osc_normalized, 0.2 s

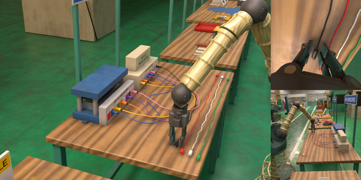R 764 -81 871, 0 0 -100, -74 67 0, 28. Base. Camera 1402 1054 1715, -32 -85 -42, -94 35 2

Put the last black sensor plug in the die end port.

[-0.002, 0.003, -0.008, 0.000, 0.000, 0.000, 0.49, 0.000, 0.000, 0.000]
